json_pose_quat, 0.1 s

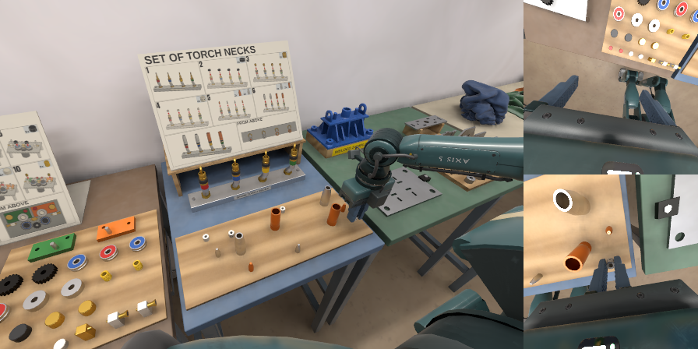R 355 -408 849, 0 0 -100, -2 -100 0, 14. L 314 364 1067, 0 0 -100, 0 -100 0, 110. Base. Head -24 41. Camera 106 -34 1315, 69 -31 -65, -41 -91 0
{"right": {"position": [0.355, -0.408, 0.849], "rotation": [0.002, -1.000, 0.012, 0.002], "gripper": 0.014}, "left": {"position": [0.314, 0.364, 1.067], "rotation": [0.000, 1.000, 0.000, 0.000], "gripper": 0.110}, "base": [0.000, 0.000, 0.000], "head": [-0.419, 0.714]}

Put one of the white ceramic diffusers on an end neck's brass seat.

{"right": {"position": [0.387, -0.399, 0.887], "rotation": [0.001, -1.000, 0.012, 0.002], "gripper": 0.008}}
